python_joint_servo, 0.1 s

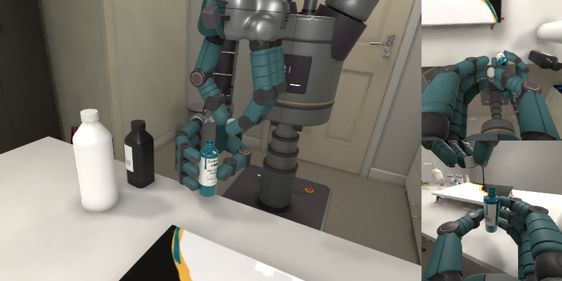R joints -12 92 -23 102 -10 -96 91, 802 -7 871, 93 37 -7, 37 -93 1, 31, tips 0 -31 231, 37 28 234, 0 28 234, -37 29 234. L joints -22 59 -19 76 -4 49 102, 807 39 1008, 2 -1 -100, -3 -100 1, 18, tips 0 22 230, 37 -19 233, 0 -25 235, -37 -19 233. Torso joints 219. Camera 1301 235 1199, -82 -39 -42, -46 89 6
right.servo_j([-0.208, 1.597, -0.406, 1.782, -0.183, -1.676, 1.591])
right.gripper.move(0.031)
right.move_thumb(0.000, -0.031, 0.231)
right.move_index(0.037, 0.028, 0.234)
right.move_middle(0.000, 0.028, 0.234)
right.move_ring(-0.037, 0.029, 0.234)
left.servo_j([-0.381, 1.037, -0.331, 1.321, -0.075, 0.854, 1.786])
left.gripper.move(0.018)
left.move_thumb(0.000, 0.022, 0.230)
left.move_index(0.037, -0.019, 0.233)
left.move_middle(0.000, -0.025, 0.235)
left.move_ring(-0.037, -0.019, 0.233)
torso.move(0.219)

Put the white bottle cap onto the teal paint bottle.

right.servo_j([-0.212, 1.598, -0.426, 1.767, -0.231, -1.668, 1.607])
right.gripper.move(0.016)
right.move_thumb(0.000, -0.007, 0.221)
right.move_index(0.037, 0.016, 0.230)
right.move_middle(0.000, 0.015, 0.230)
right.move_ring(-0.037, 0.016, 0.230)
left.servo_j([-0.372, 1.062, -0.317, 1.305, -0.086, 0.861, 1.747])
left.gripper.move(0.003)
left.move_thumb(0.000, 0.016, 0.228)
left.move_middle(0.000, -0.017, 0.232)
left.move_ring(-0.037, -0.020, 0.232)
